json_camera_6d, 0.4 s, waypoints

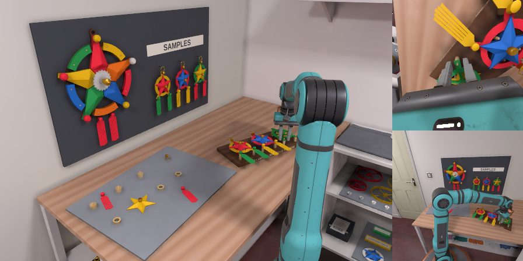R 413 33 1406, 1 90 44, -99 -4 11, 26. Camera 708, -1 -90 -44
{"arm": {"position": [0.413, 0.033, 1.406], "rotation": [-0.114, 0.436, -0.893, -0.994, -0.044, 0.105], "gripper": 0.026}}

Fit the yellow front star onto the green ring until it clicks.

{"arm": {"position": [0.363, 0.015, 1.360], "rotation": [-0.076, 0.436, -0.897, -0.997, -0.026, 0.072], "gripper": 0.029}}
